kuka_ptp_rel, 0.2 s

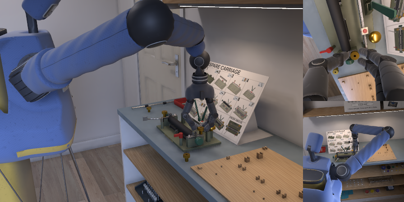R joints 121 44 -116 117 -77 17 164, 682 -253 95, 0 1 -100, 100 -9 0, 24, tips 0 -24 176, 15 23 178, -15 23 178. Torso joints 587. Base. Camera 323 -1454 597, 13 94 -30, 99 -15 -5

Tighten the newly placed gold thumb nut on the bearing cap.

PTP_REL {A1 1.00, A2 -0.25, A3 -1.20, A4 0.05, A5 0.82, A6 0.34, A7 -19.83}
GRIP(24.7)
SET_index({index_x 0.0, index_y 1.1, index_z -0.3})
